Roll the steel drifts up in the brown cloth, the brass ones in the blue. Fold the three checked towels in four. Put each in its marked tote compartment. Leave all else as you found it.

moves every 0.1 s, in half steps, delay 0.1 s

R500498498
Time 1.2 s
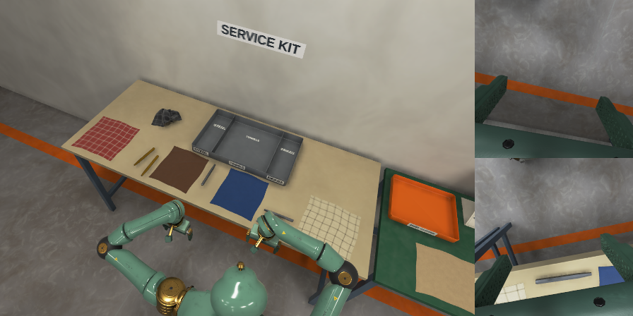C552 R544781355500600500408499539110e602730313 L453800374501600499408501538110e392773347

L500498498
L500498498 B502500500
B505500500
B507500500
B509500500
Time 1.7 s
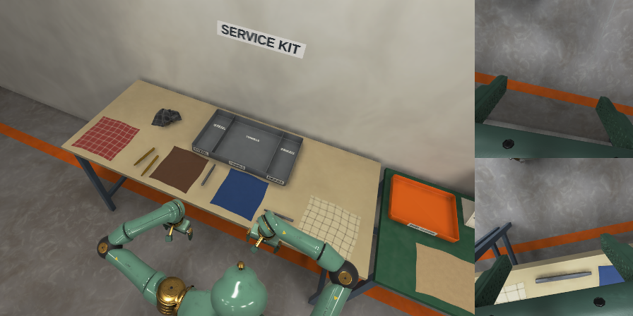C552 R544781356500600500408499539110e603730314 L453800375501600499408501538110e392773348

B511500500
R500500500 B512500500
B514500500
B517500500
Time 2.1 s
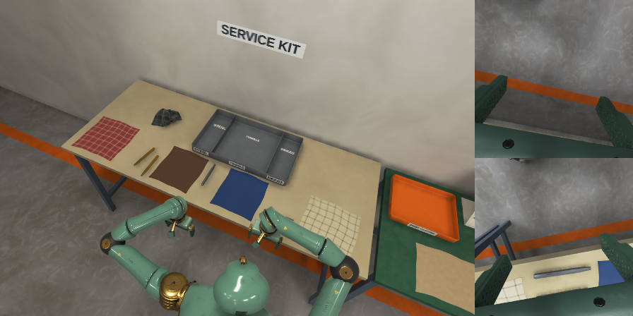C552 R546781360500600500408499539110e604730318 L455800379501600499408501538110e394773352

B519500500
B519500500
B520500500
B522500500
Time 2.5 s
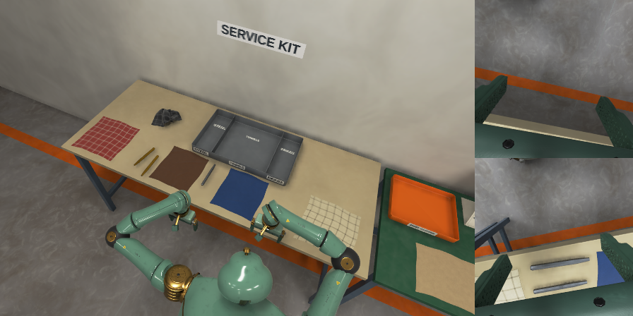C552 R549781368500600500408499539110e607730325 L458800387501600499408501538110e397773360

B523500500
R500500500 B524500501
B524500501
B525500500
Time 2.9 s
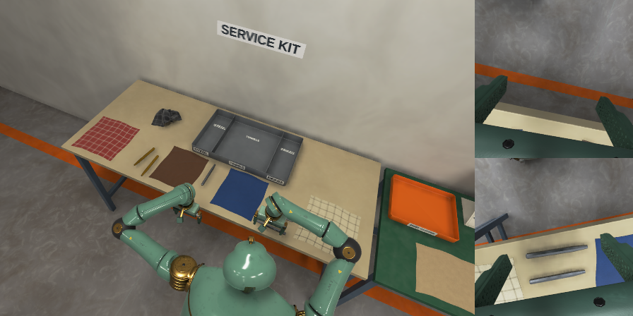C552 R553781377500600500408499539110e611730335 L462800396501600499408501538110e401773369

B525500500
B525500500
B524500500
B524500500
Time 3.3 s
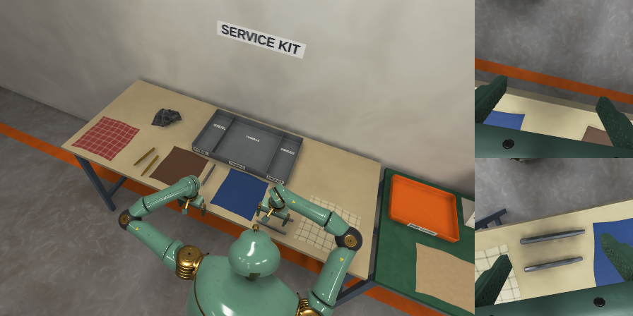C552 R557781387500600500408499539110e615730345 L466800406501600499408501538110e405773379

B523500500
B522500500
B522500500
B521500500
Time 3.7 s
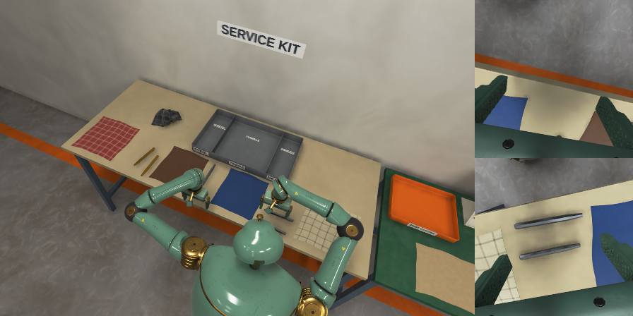C552 R561781396500600500408499539110e619730354 L470800415501600499408501538110e409773388

B519500500
B517500500
B515500500
B514500500
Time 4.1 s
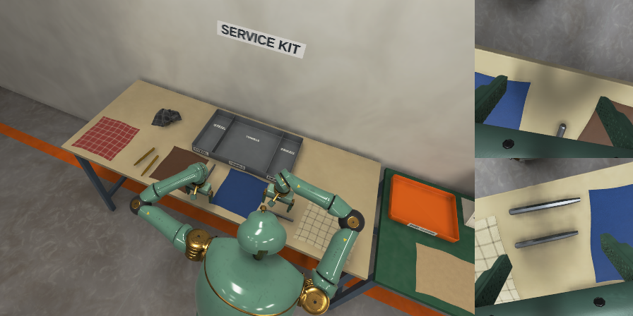C552 R564781404500600500408499539110e622730362 L473800423501600499408501538110e412773396

B512500500
B510500500
B508500500
B505500500
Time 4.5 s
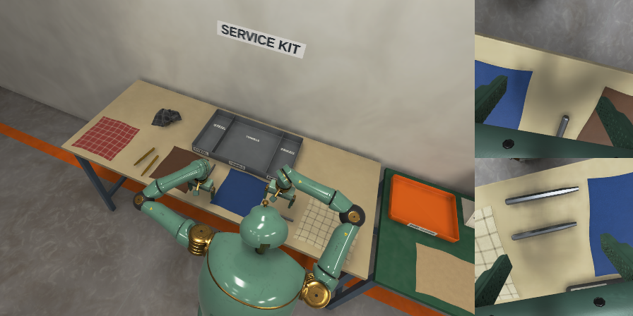C552 R566781409500600500408499539110e624730367 L475800428501600499408501538110e414773401

B503500500
hold
hold
hold
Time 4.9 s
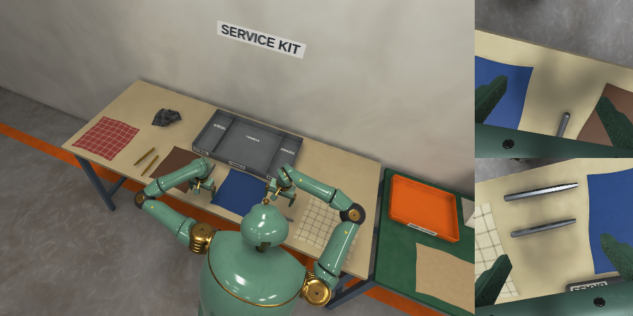C552 R567781410500600500408499539110e625730368 L476800429501600499408501538110e415773402

R502508498500514500495 L511500496500514500495
R506518499500528500489 L524500492500530500489e511496518
R508522501500534500500 L528500490500534500500e511494518
R506522499500536500495 L528498488500534500495e515496521
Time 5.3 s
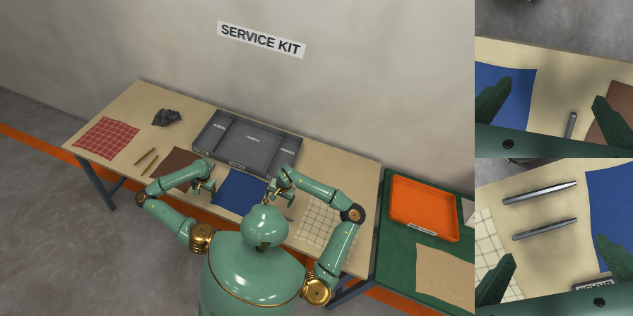C552 R567783410500600500412500548099e626731369 L478801428500600499412501548099e416773404

R504522499500534500500 L526500488500534500500e515498521
R506522499500534500494 L528500490500534500494
R508522499500534500500 L528500490500534500500
R506520499500534500495 L528500490500534500495
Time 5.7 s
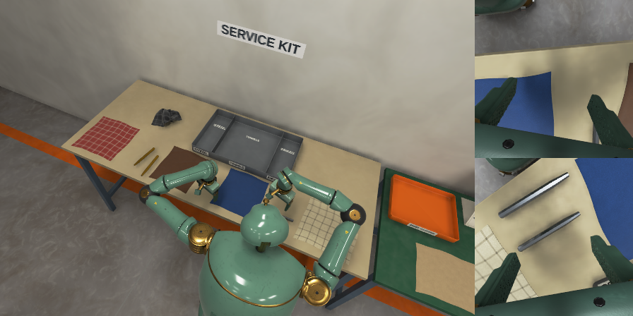C552 R569788410500600500428500569088e628733370 L484801426500600499428501569088e419772409

R506520499500534500500 L526500490500534500500
R506522501500534500495 L526500490500534500495e515496519
R506522501500534500500 L528500490500534500500
R506522499502534500494 L528500490500534500494
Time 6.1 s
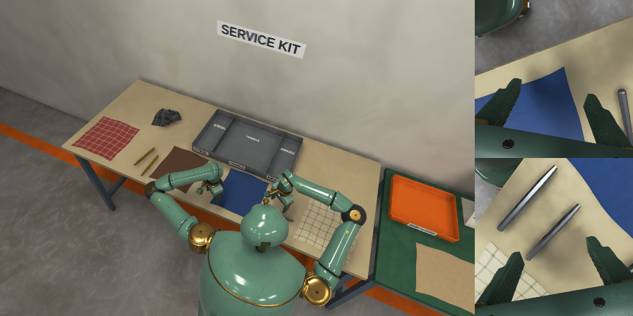C552 R570793411500600500449500586078e629736370 L490801424500600499448501586078e424772414

R506522499502534498500 L528500490500534498500e521498520
R506522499500532500495 L528500490500534498495e520492517
R504520499500532500500 L526500488500534500500e520488517
R506520499500534500494 L526500488500534500494e522492518
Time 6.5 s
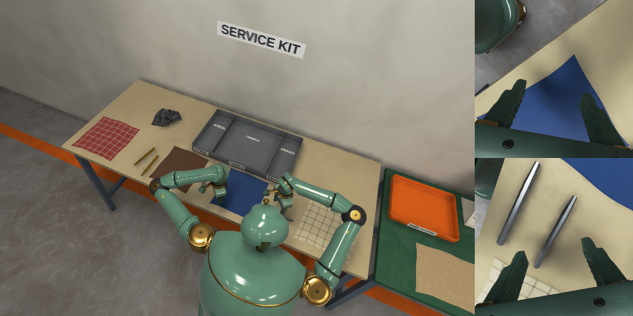C552 R571798411500600500472500596067e631739371 L496801422500600499472501596067e429772418

R506522499500534500500 L526500490500534500500e522492518
R506522499500534500495 L528500490500534500495e523490518
R506522499500534500500 L528500490500534500500e523492518
R506522499500534500494 L526500490500534500494e524490516
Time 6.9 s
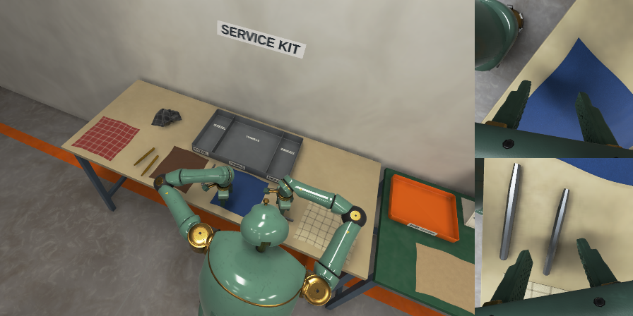C552 R573803411500600500498500600056e633742372 L502802420500600500498500600056e434769422

R506522501500534500500 L526500490500534500500e522490516
R506520501500534500495 L528500490500534498495e524490514
R506520499500534500500 L528500490500534498500
R506518499500530498500 L524500490500532500500
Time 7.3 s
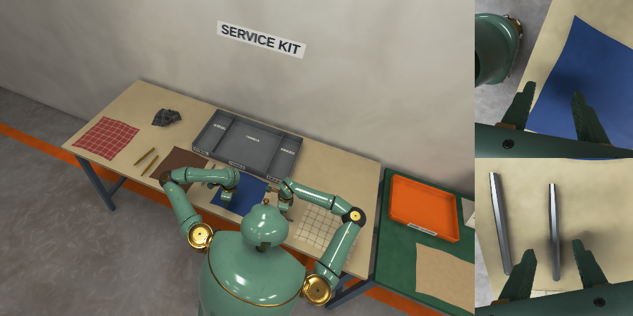C552 R574808411500600500524500597045e634746372 L508802418500600500524500597045e439767426

R504512499500518498500 L515500494500520500500
R500504498500506500500
L500498498
hold
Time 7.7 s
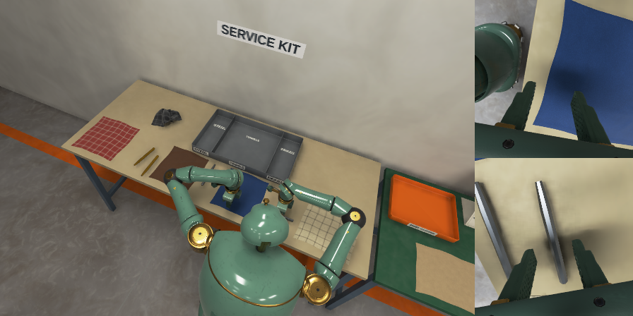C552 R575811411500600500538500592045e635747373 L512802417500600500539500592045e443767428

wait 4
R498498498
hold
hold
hold
R502516498502500500495
R502532498502502500491
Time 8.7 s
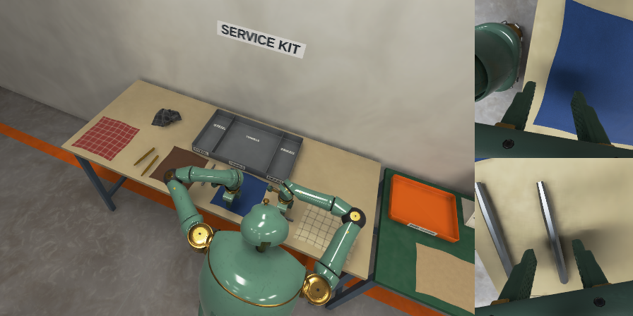C552 R575811411500600500538500592045e635747373 L512802417500600500538500592045e443767428

R505538497500502500500
R503538496
R502528498
R500518500
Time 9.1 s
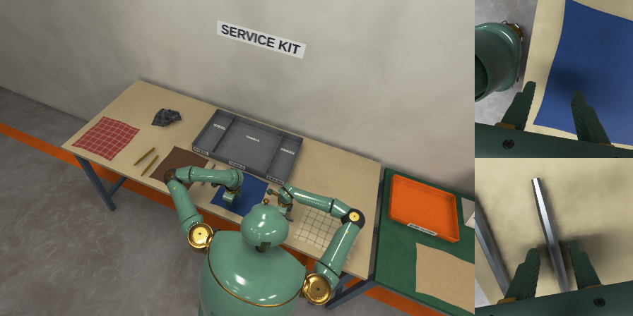C552 R576818411500600500539500592036e636752374 L512802417500600500538500592045e443767428

hold
hold
R500498498500500500464
hold
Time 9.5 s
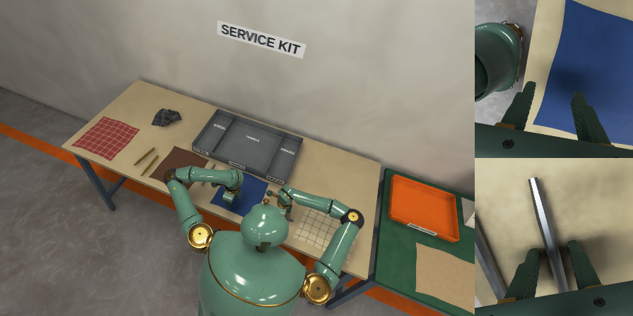C552 R576821411500600500539500592036e636753374 L512802417500600500538500592045e443767428

hold
hold
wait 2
R507484497 L511502494
R511468494 L522504487
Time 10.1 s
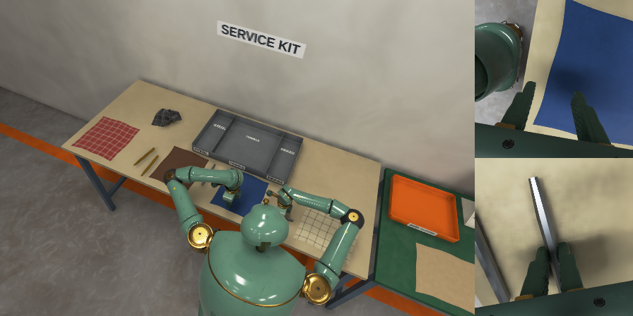C552 R576821411500600500539500592014e636753374 L512802417500600500538500592045e443767428

R515462492 L525504486
R520462491 L529504482
R546466479 L553508474
R574472465 L581510464502504500497
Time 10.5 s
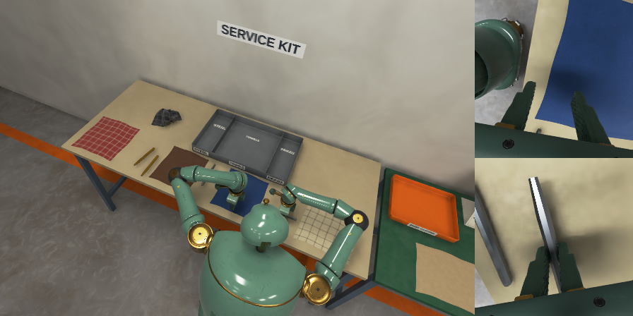C552 R579814409500600500539500592014e639749371 L517803414500600500538501592045e449767431

R589476459 L594510458
R589474459 L592510458500504498500e612502520
R587474459 L589510459498504498500e612508512
R587476459 L592510458498504498500e609508503
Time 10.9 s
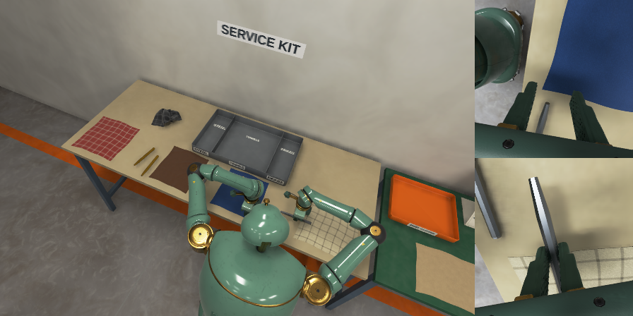C552 R597808402500600501539500592014e652747355 L535806406499600500541500591042e472765437

R589476459 L594510458500504498500e606504495
R583476460 L589514459500504498497e601510488
R550484476 L578530466e585526485
R518494491498498500500 L563544473500502498500e567540486
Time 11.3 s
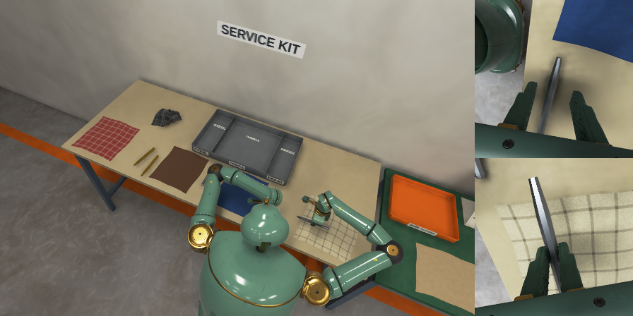C552 R615804393499600501539500592014e661747337 L555808397499600500543500590039e496766436

L535532485
hold
hold
L498498498
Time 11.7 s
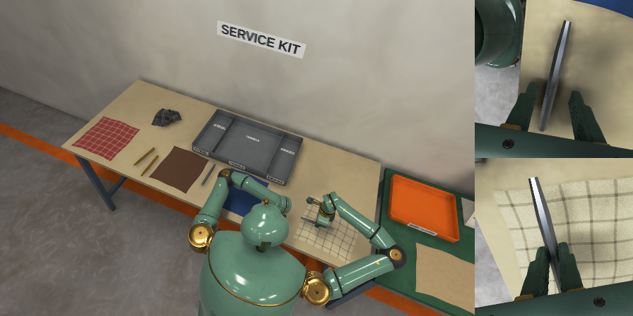C552 R618803392500600500538500592014e662747335 L564815394499600500544500590039e505771434

hold
hold
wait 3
L500512498500498500497
L503524496
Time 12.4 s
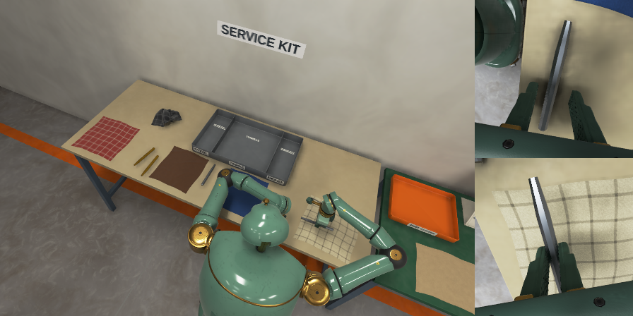C552 R618803392500600500538500592014e662747335 L564815394500600500544500590038e505771434

L503530496500498498500
L503528496500498498500
L501516496500498500500
hold
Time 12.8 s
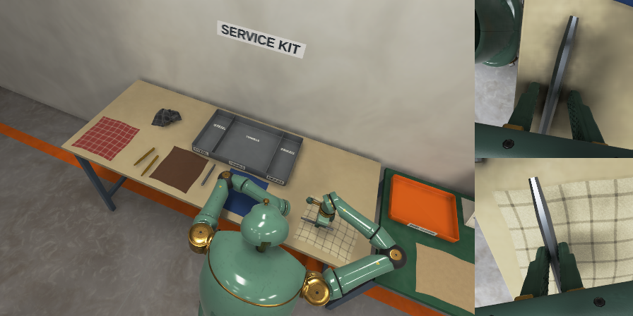C552 R618803392500600500538500592014e662747335 L565821393500600500542500591036e505776433

L500498498500500500497
L498500500500500500464
L498500500
hold
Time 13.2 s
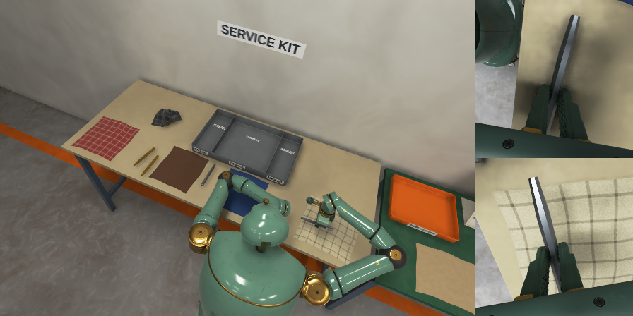C552 R618803392500600500538500592014e662747335 L565821393500600500542500591013e506777433

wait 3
L500484500
L500468502
L502460502
L501460506e498474500
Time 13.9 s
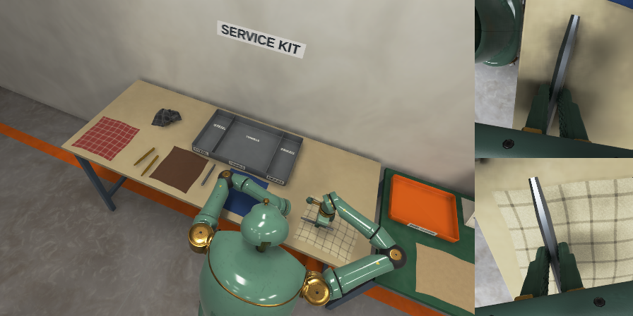C552 R618803392500600500538500592014e662747335 L565818393500600500542500591013e506774433

L497456530500498500500e483474503
L495450556500496500500e470470507
L493446568500494500500e467470507
L494450566502494500500
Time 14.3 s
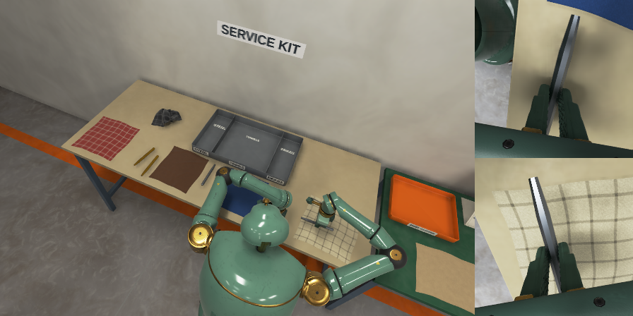C552 R618803392500600500538500592014e662747335 L564809400500600500541501591013e502767434

L496468538
L498488512
hold
hold
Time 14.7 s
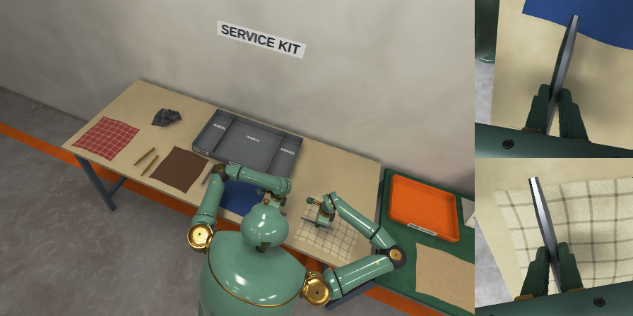C552 R618803392500600500538500592014e662747335 L564802409500600500538500592013e498763435

hold
hold
hold
L499496496
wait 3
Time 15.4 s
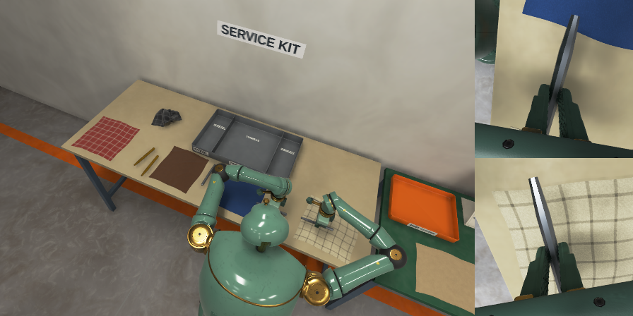C552 R618803392500600500538500592014e662747335 L564802409500600500538500592013e498763435

hold
B500504500
B500511500
B500518500
R496496501500500498500 L496498501 B500526500
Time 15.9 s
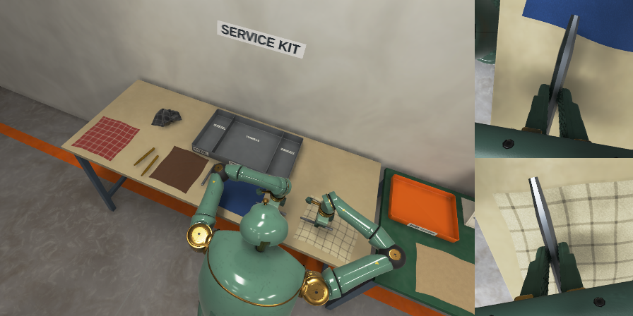C552 R616803392499600500538500592014e660747336 L562802409499600500538500592013e496763435

B500534500
B500540500
B500546500
B500552499
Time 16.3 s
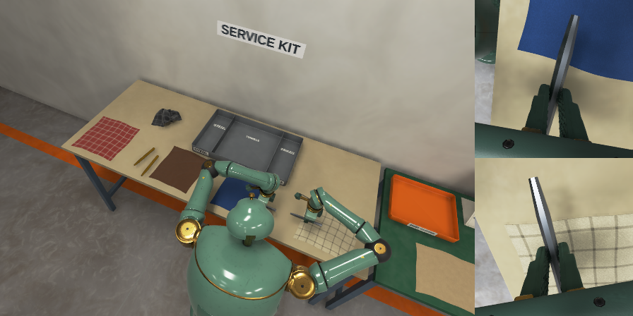C552 R603803398500600500538500592014e647747341 L549802415500600500538500592013e483763441

B500557499
B500562500
B500566500
B500568500
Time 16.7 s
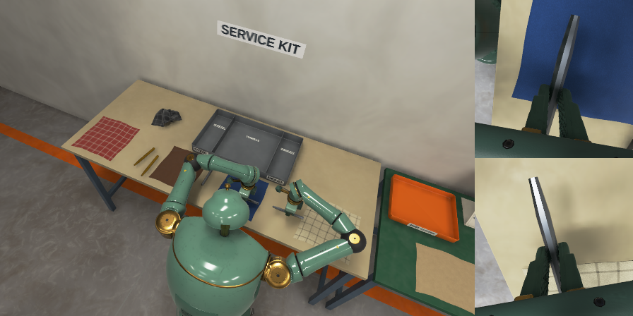C552 R580803407500600500538500592014e624747351 L526802424500600500539500592013e461763450

B500570500
B500571500
B500571499
B500571499
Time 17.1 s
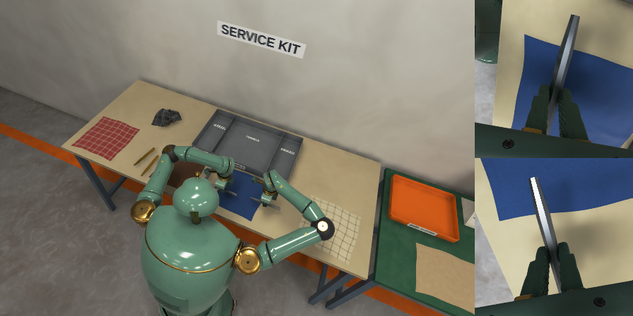C552 R552803419500600500538500592014e596747362 L498802436500600500539500592013e433763462

B500569500
B500567500
B500563500
B500559500
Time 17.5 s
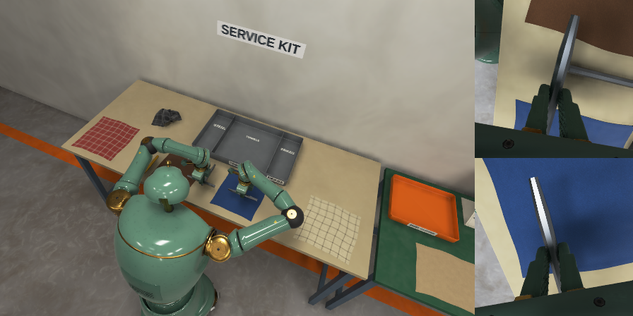C552 R524803431500600500538500592014e568747374 L470802448500600500539500592013e405763474

B500555500
B500549500
B500543500
B500537500
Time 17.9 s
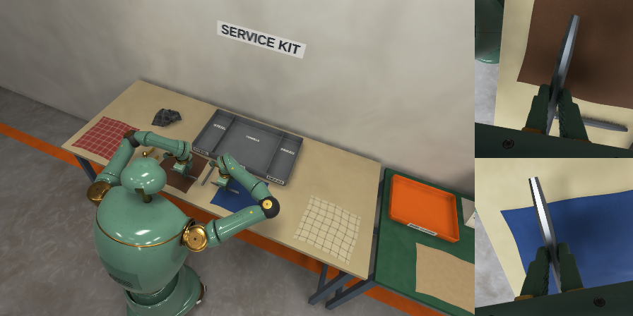C552 R502803440500600500538500592014e546747383 L448802457500600500539500592013e383763483

B500530499
B500522500
B500514500
B500506500
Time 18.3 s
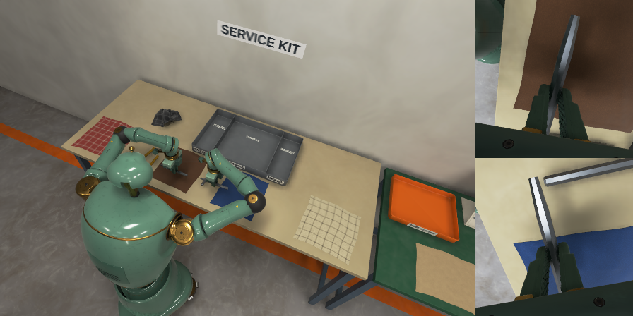C552 R489803445500600500538500592014e533747388 L436802462500600500539500592013e371763488

hold
hold
hold
hold
